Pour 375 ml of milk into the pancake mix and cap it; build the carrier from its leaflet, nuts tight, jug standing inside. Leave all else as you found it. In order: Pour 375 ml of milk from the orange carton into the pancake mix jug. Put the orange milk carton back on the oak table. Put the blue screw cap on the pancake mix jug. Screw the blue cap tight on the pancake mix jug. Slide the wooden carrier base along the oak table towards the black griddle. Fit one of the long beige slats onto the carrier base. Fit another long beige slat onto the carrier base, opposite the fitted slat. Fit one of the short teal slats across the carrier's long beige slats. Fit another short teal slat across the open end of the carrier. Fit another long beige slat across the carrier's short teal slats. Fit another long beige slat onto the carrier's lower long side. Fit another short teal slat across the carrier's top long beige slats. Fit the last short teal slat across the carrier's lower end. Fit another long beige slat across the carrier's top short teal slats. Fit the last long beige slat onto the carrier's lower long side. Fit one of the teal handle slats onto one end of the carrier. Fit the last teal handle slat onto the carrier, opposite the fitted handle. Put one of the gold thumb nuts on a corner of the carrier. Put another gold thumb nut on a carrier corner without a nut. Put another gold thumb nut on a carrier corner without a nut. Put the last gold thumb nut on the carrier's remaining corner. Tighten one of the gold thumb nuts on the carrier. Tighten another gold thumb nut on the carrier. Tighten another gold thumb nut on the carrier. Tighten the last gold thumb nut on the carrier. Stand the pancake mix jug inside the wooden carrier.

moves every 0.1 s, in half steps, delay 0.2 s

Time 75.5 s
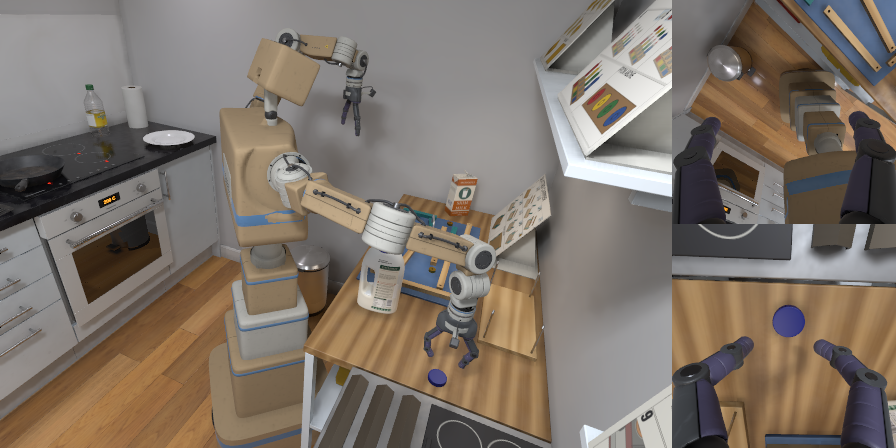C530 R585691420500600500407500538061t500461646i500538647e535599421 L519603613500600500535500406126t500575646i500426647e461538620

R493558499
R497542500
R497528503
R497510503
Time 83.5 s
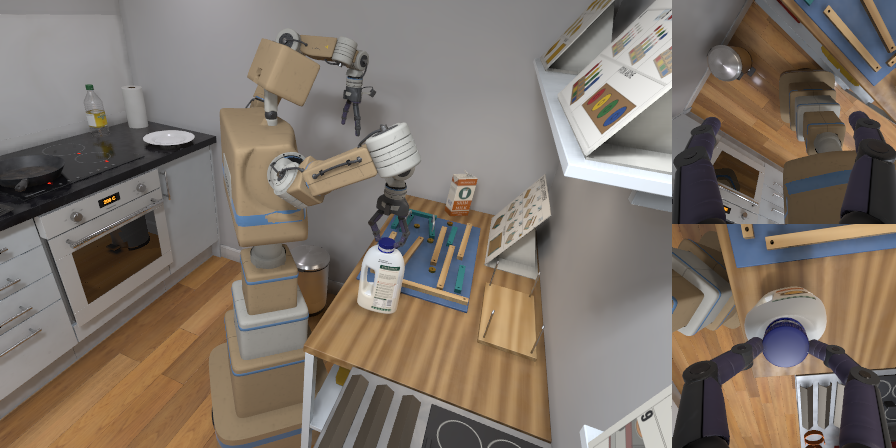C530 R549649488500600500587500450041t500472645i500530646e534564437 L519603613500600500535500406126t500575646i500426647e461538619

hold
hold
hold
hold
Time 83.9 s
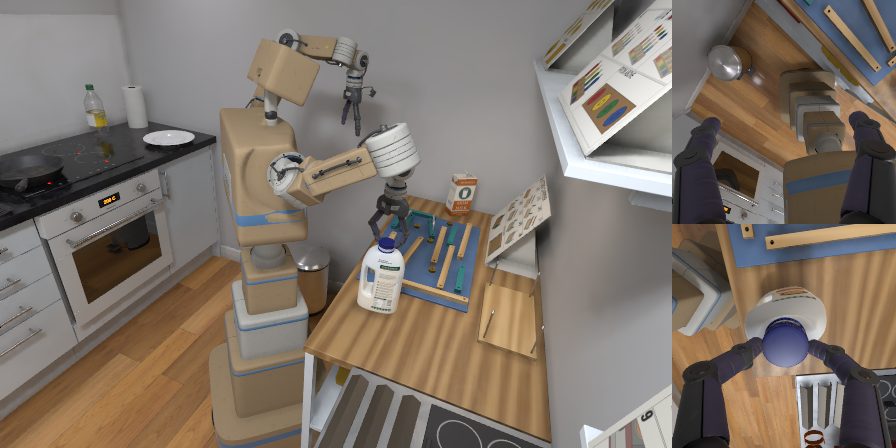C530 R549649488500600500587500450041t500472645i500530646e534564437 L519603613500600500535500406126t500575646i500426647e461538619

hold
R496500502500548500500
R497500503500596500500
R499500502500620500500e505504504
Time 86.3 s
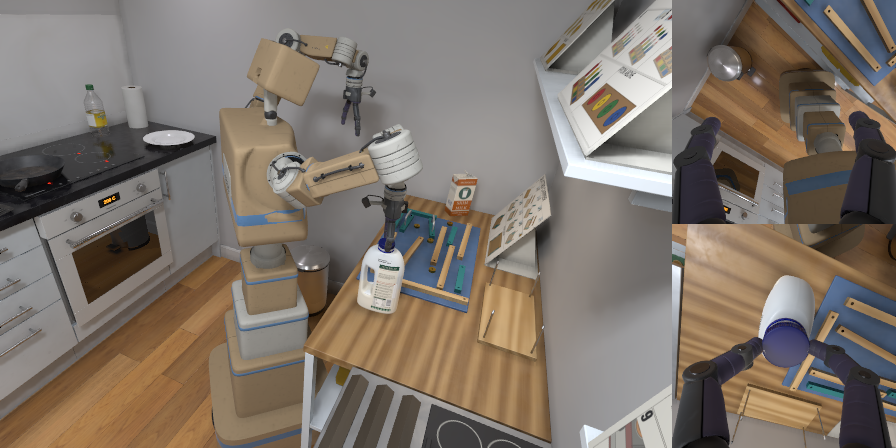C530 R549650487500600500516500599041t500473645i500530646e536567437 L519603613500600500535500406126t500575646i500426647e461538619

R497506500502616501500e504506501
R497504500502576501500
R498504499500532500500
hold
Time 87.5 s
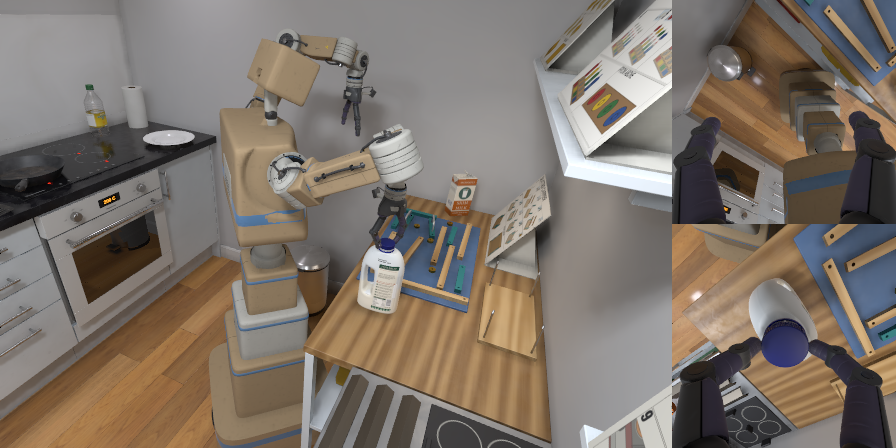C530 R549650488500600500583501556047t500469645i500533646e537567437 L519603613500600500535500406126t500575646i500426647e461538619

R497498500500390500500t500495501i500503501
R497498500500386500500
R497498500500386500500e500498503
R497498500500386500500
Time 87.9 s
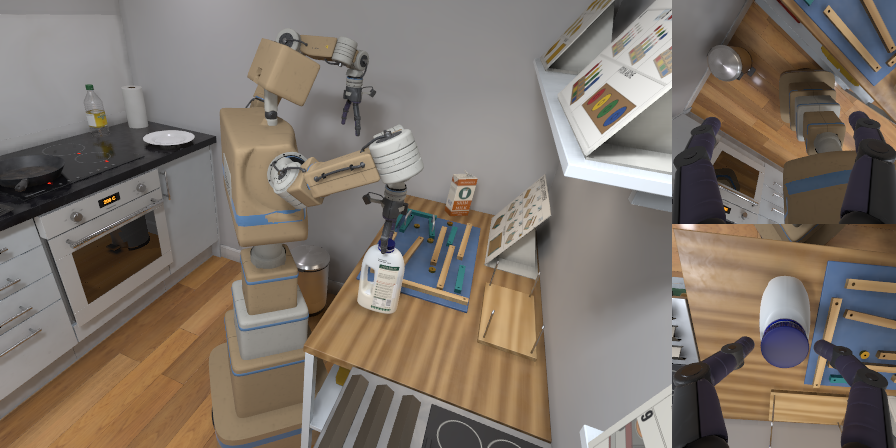C530 R549651488500600500523500597060t500461646i500539646e536567437 L519603613500600500535500406126t500575646i500426647e461538619

R497498500498388499500
R497498500498388499500e500498503
R497498500500384500500
R496498502500384500500
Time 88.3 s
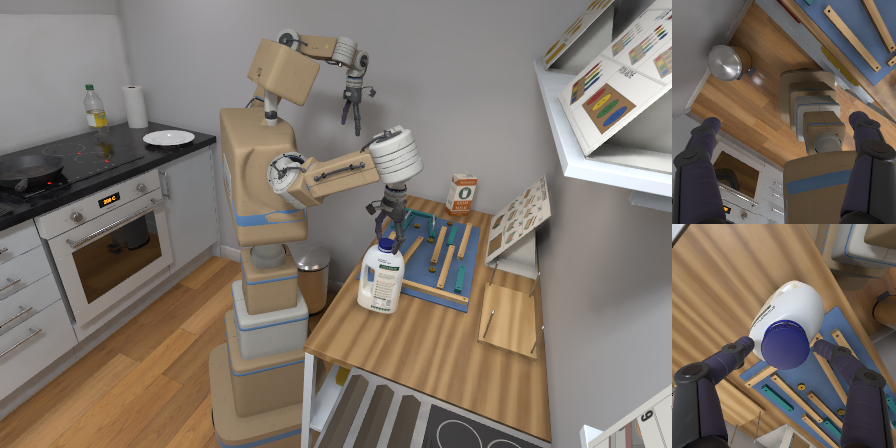C530 R549651487500600500445500584060t500462646i500538647e536567437 L519603613500600500535500406126t500575646i500426647e461538619

R496496502500386500500e500496503
R497496500500386500500
R499496502501384498500
R497498503501384498500e500496503
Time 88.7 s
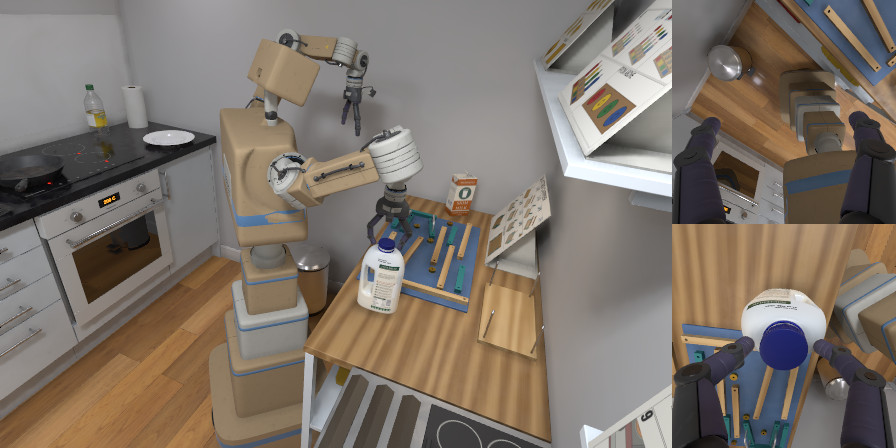C530 R549651487500600500402500518060t500462646i500538647e536567437 L519603613500600500535500406126t500575646i500426647e461538619

R497498500500394500500
R497498500498430499500
hold
hold
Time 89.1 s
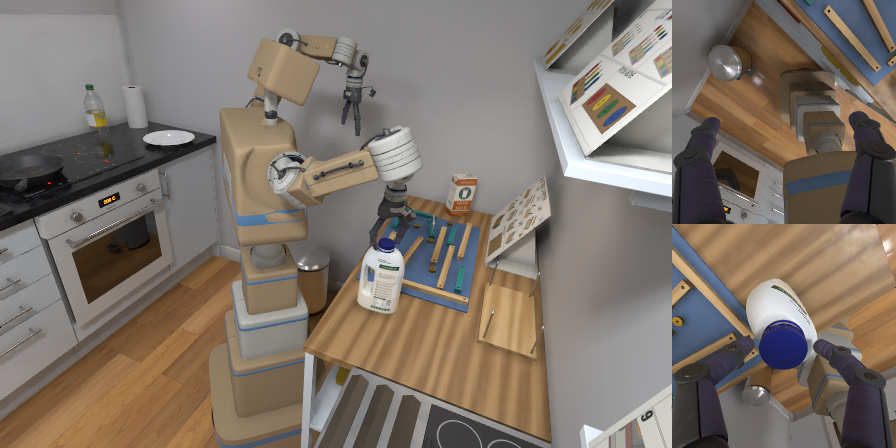C530 R549651487500600500417500444060t500462646i500538647e536566437 L519603613500600500535500406126t500575646i500426647e461537619

R496496502500500500500
hold
Rt500505500i500495500
hold
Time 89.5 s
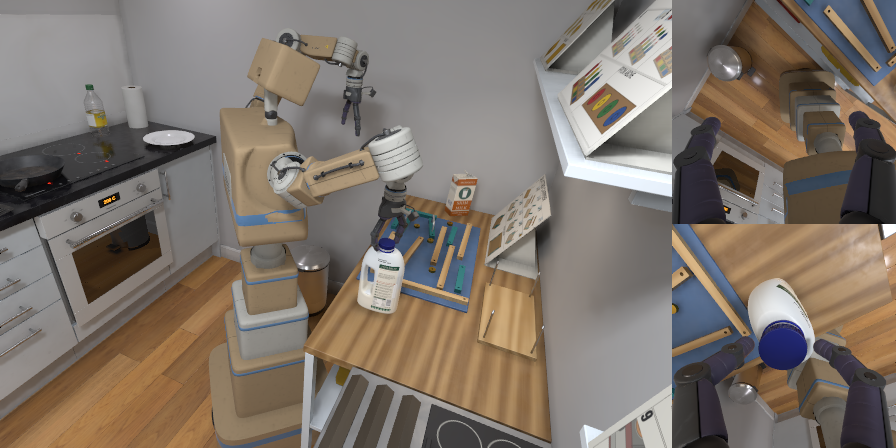C530 R549651487500600500420500440060t500462646i500538647e536566437 L519603613500600500535500406126t500575646i500426647e461538619

Rt500505500i500495500
Rt500505500i500495500
Rt500505500i500494500
Rt500501500i500494500
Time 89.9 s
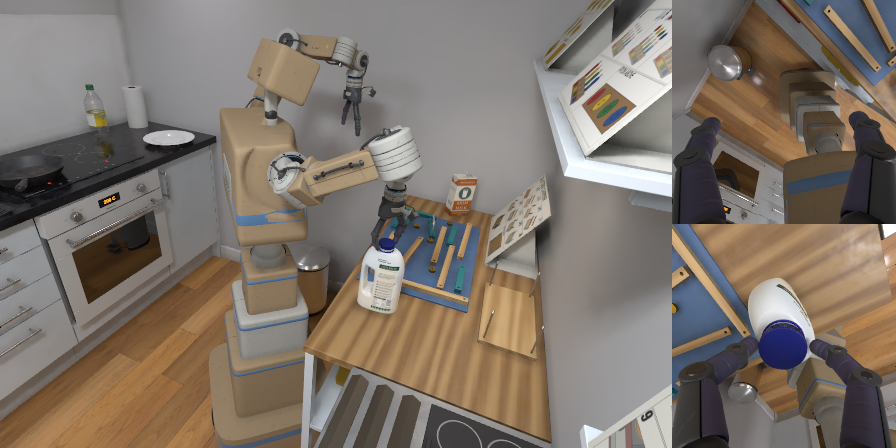C530 R549651488500600500420500440050t500466646i500534647e536566437 L519603613500600500535500406126t500575646i500426647e461538619

Rt500499500i500494500
Rt500508498i500489497
Rt500523493i500471489
Rt500536486i500456477
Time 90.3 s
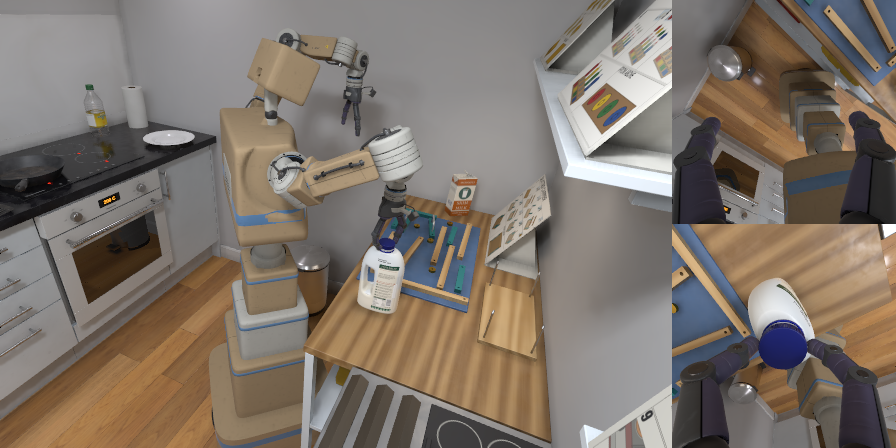C530 R549651487500600500420500440046t500467646i500530647e536566437 L519603613500600500535500406126t500575646i500426647e461538619

Rt500537484i500453474
R497496500t500537483i500452473
Rt500536484
Ri500451473
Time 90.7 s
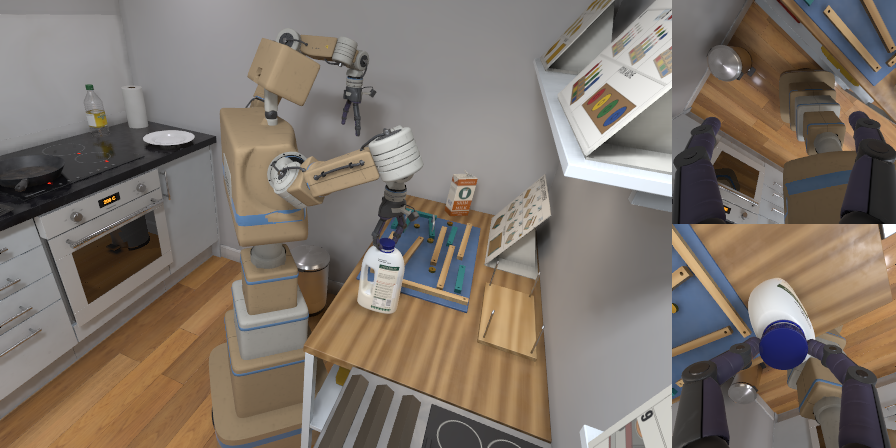C530 R549651488500600500420500440041t500470646i500528646e536566437 L520603613500600500535500406126t500575646i500426647e461538619

hold
R496496502500504500500
R496500502500530500500
R497502500500556500500
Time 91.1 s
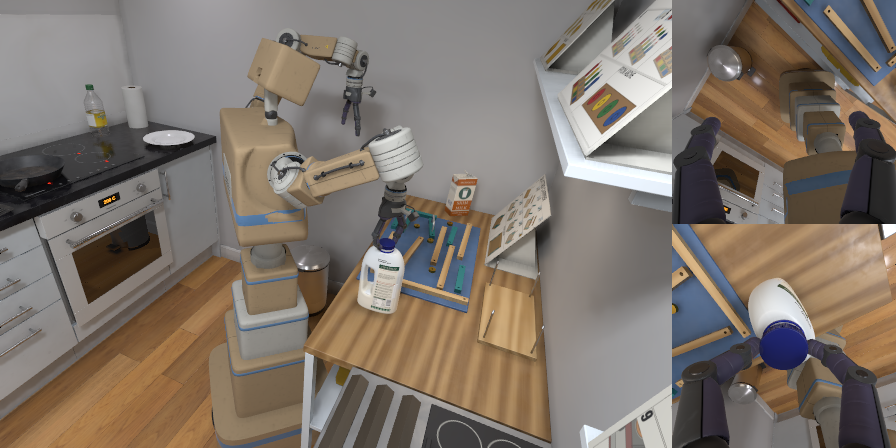C530 R549651487500600500420500440041t500471645i500528646e536566437 L519603613500600500535500406126t500575646i500426647e461538619

R497504500500572500500
R497506503500574500500e503502503
R499506502500576500500
R497506500500574500500
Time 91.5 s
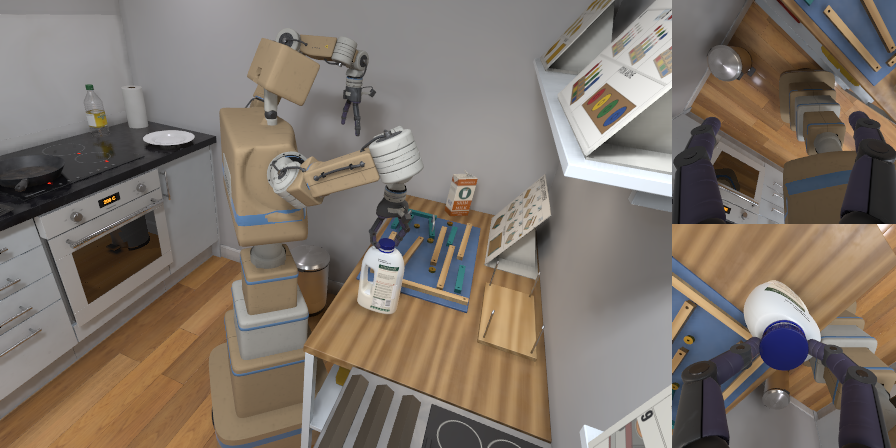C530 R549651487500600500403500475041t500471645i500528646e536567437 L519603613500600500535500406126t500575646i500426647e461538619

R497508500500574500500
R497508500500574500500
R497508500500574500500e505502504
R497510500500574500500e503500505
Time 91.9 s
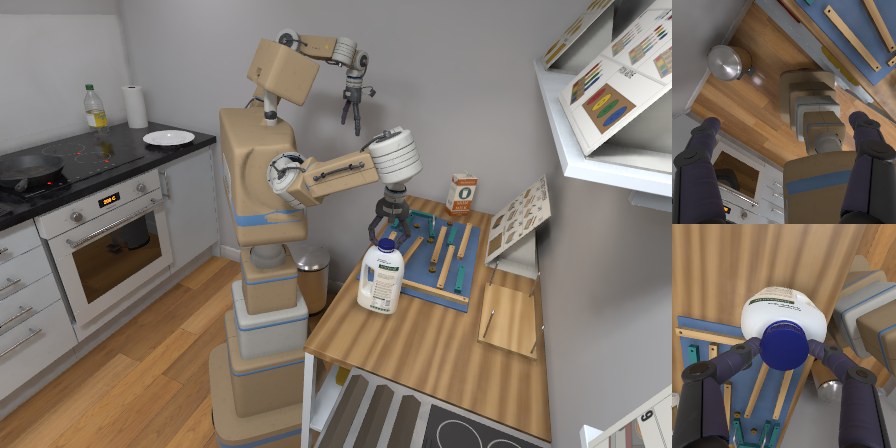C530 R549652488500600500404500527041t500471645i500528646e537567437 L519603613500600500535500406126t500575646i500426647e461538619

R499510502500574500500
R497512500500576500500
R498512499500574500500
R498512499500576500500
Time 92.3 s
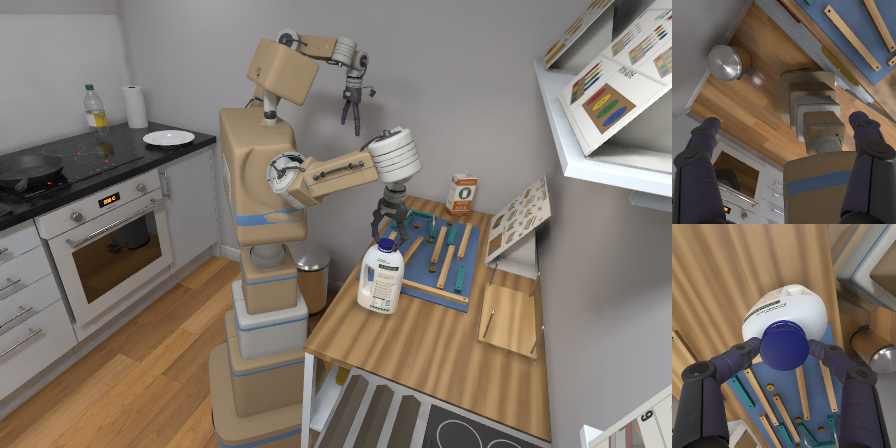C530 R549652488500600500429500571041t500471645i500529646e537567437 L519603613500600500535500406126t500575646i500426647e461538619

R498514499499574502500
R498514499499570502500e506504505
R498514499500546500500
R498512499500518500500
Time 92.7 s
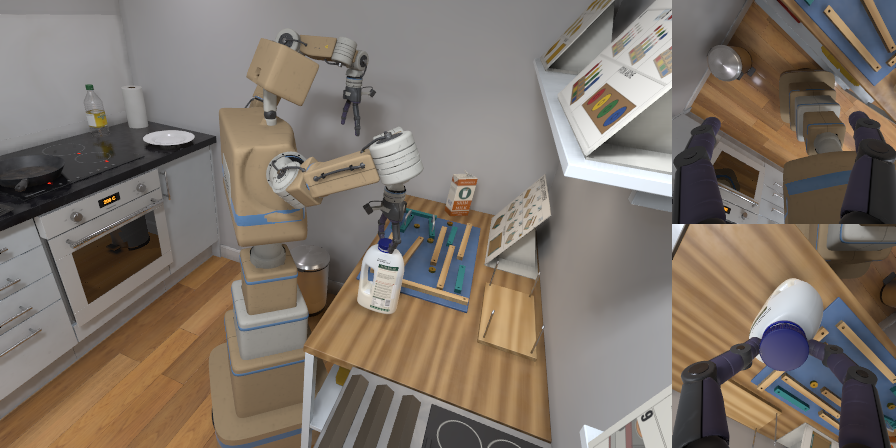C530 R549652488500600500474500597041t500471645i500529646e537568437 L519603613500600500535500406126t500575646i500426647e461538619

hold
hold
R500518497
R498524496500504500500
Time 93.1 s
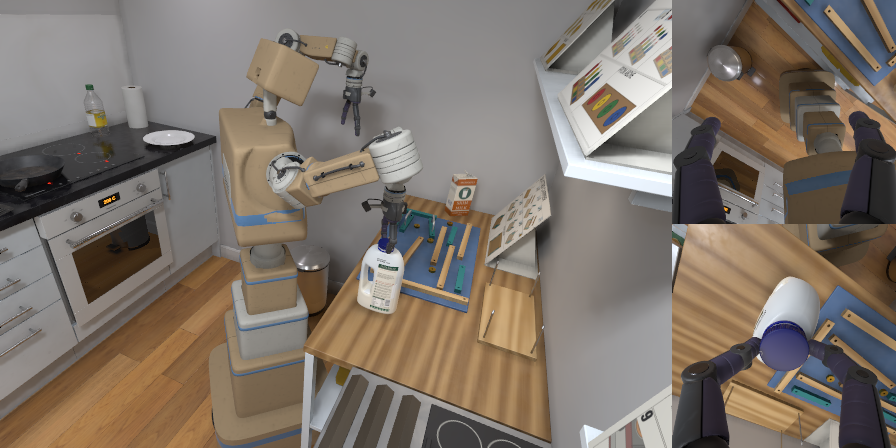C530 R549652488500600500488500599041t500471645i500529646e537568438 L519603613500600500535500406126t500575646i500426647e461538619

R498524496500516500500
R498522496499528502500
R500522497499534502500
R498522496499536502500
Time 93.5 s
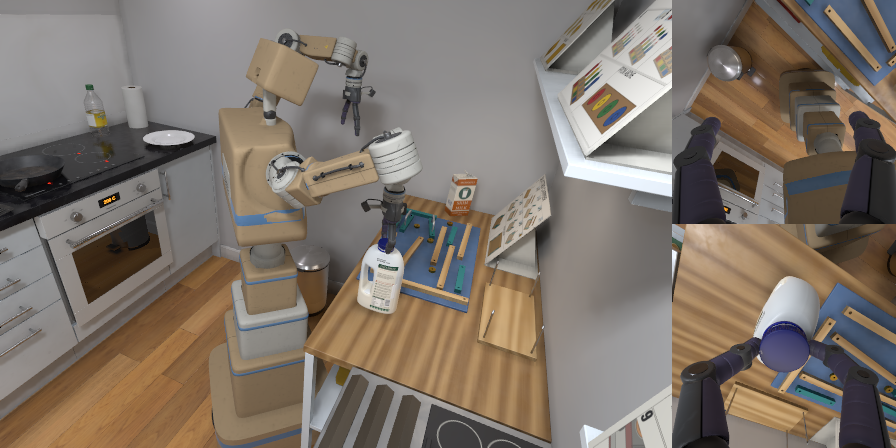C530 R549652488501600500495500600040t500472645i500529645e537568437 L519603613500600500535500406126t500575646i500426647e461538619

R498522496500536500500
R498524496500538500500
R498524496502538501500
R500522494500538503500e506508502
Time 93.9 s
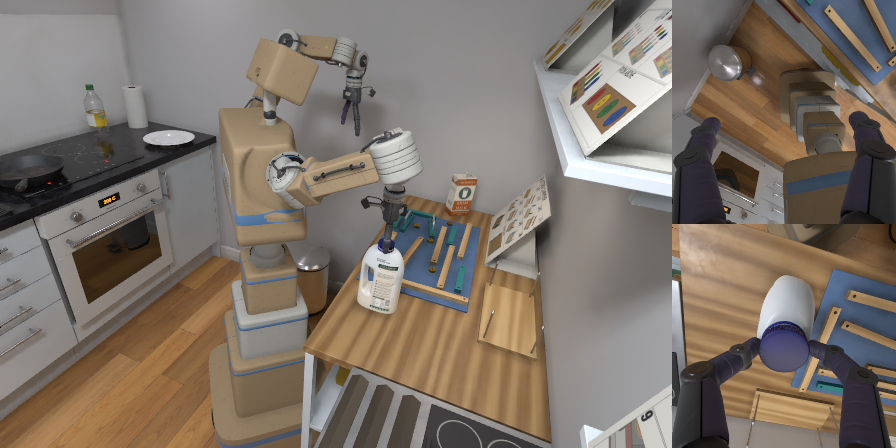C530 R549653488501600500520500598041t500471645i500528645e538568438 L519603613500600500535500406126t500575646i500426647e462538619

R500522494499538502500
R498522496500536500500
R497522495500530500500
R498522493499522502500
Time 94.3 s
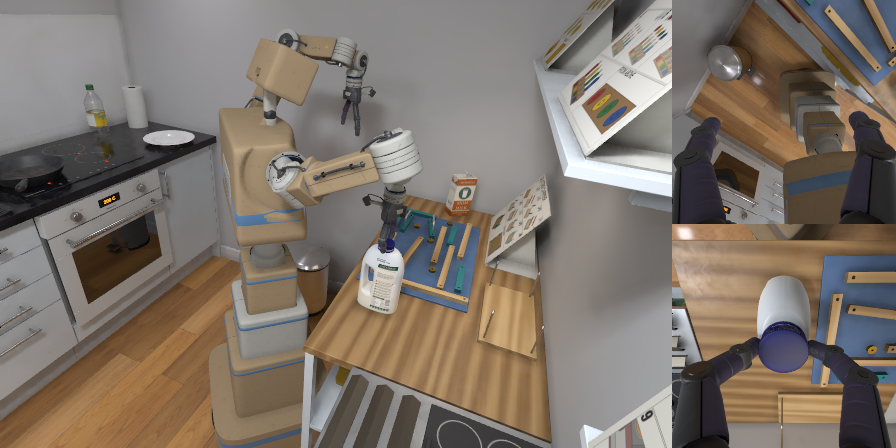C530 R549653488500600500543500590040t500471645i500528645e538568438 L519603613500600500535500406126t500575646i500426647e462538619

R498522493499516502500
R498520493499516502500i500452476
R500498497500498500500
hold
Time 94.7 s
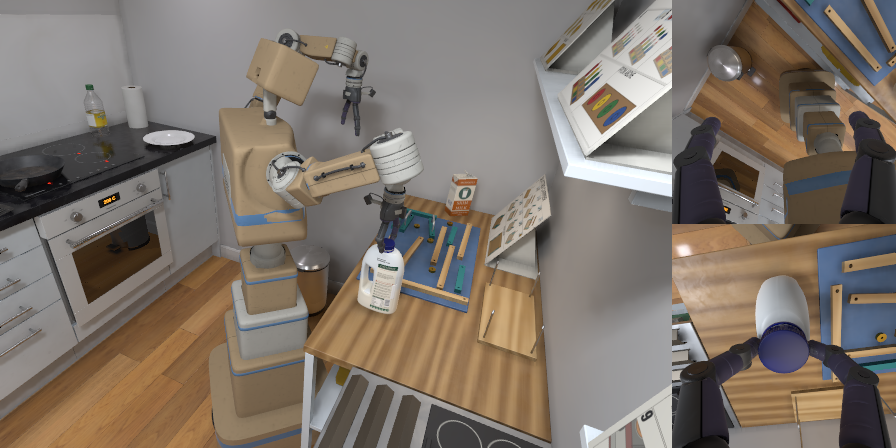C530 R549653488501600500554500584041t500471645i500528644e538569438 L519603613500600500535500406126t500575646i500426647e461538619

hold
hold
hold
R497498497t500527490i500461484
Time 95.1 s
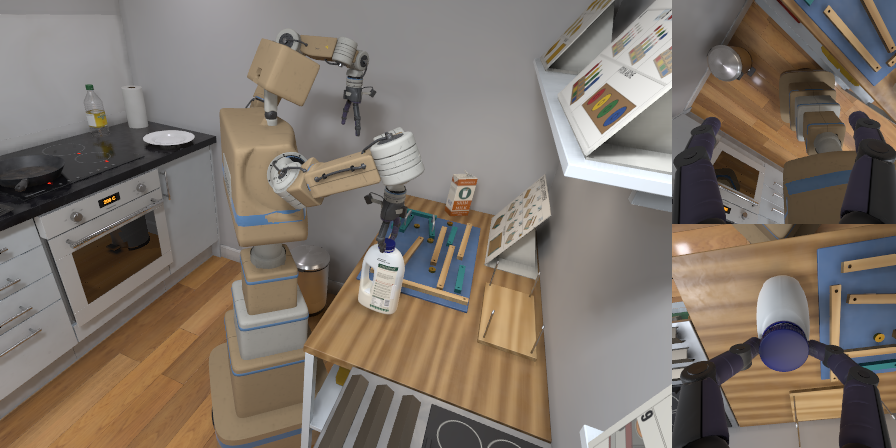C530 R549652488501600501553499585041t500471645i500528645e537568437 L519603613500600500535500406126t500575646i500426647e461538619

R497492497t500510498i500486497
R496490499t500499500i500501500
R497488500t500497500i500503500
R497488500t500496500i500504500
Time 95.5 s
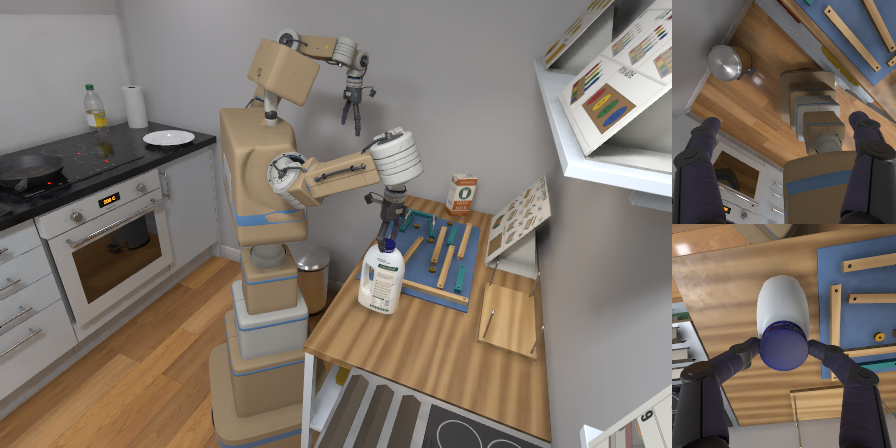C530 R549652488501600500553499585042t500470645i500529646e537568437 L520603613500600500535500406126t500575646i500426647e461538619

R496488502t500492500i500508500
R496480502i500509501e491482505
R499468502t500495501i500506501e482470506
R497454500e478468505
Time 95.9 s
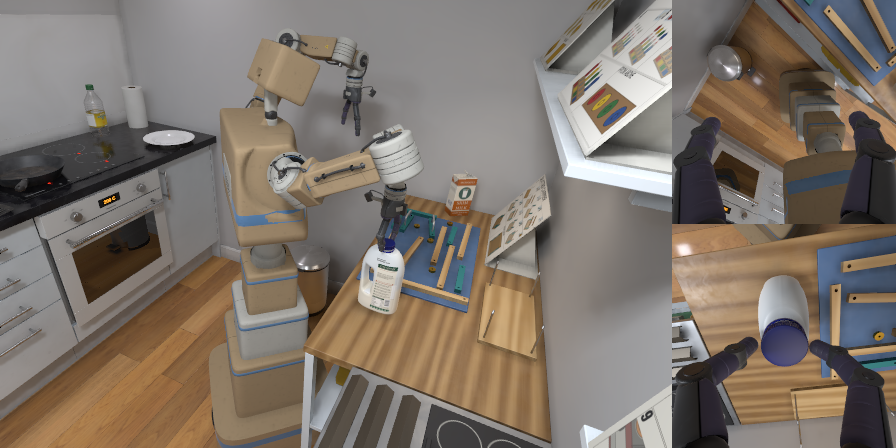C530 R549650488501600500553500585055t500464645i500535646e537567437 L519603613500600500535500406126t500575646i500426647e461538619

R496448502e482474503
R496462502i500499500e489484504
hold
hold
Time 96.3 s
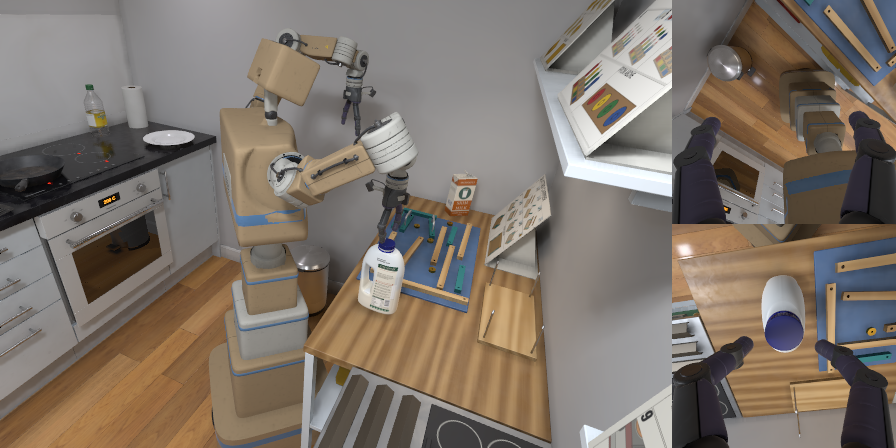C530 R549641488501600500553499585063t500460646i500540647e532562437 L519603613500600500535500406126t500575646i500426647e461538619

hold
hold
hold
R497498500
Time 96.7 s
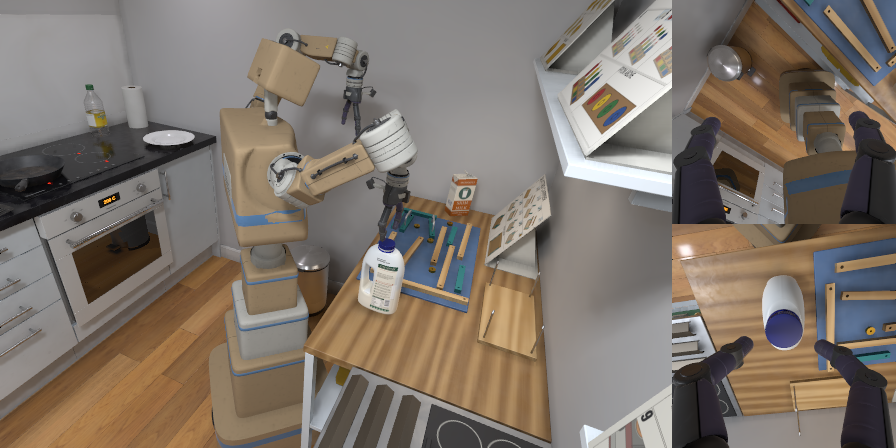C530 R549641488500600500553500585062t500460646i500539647e532561437 L519603613500600500535500406126t500575646i500426647e461538619

R499498502
hold
hold
hold
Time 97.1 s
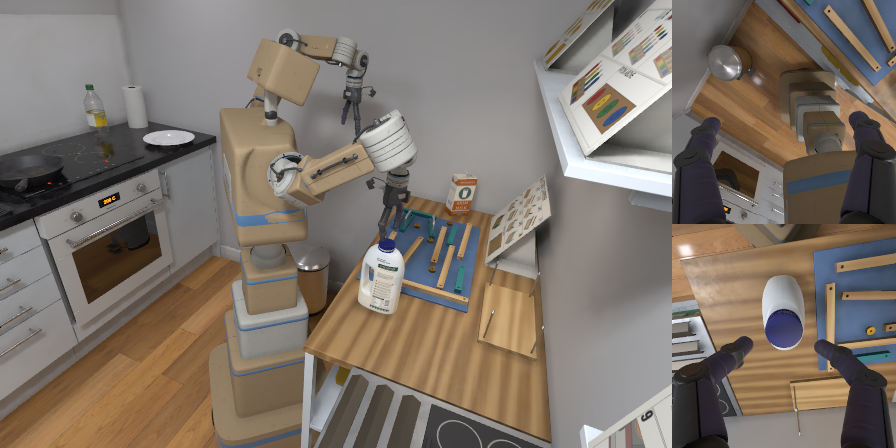C530 R549641488500600500553500585062t500460646i500539647e532561437 L519603613500600500535500406126t500575646i500426647e461538619

R497472500
R497448500
R496436502e472464508
R496442502e468460513
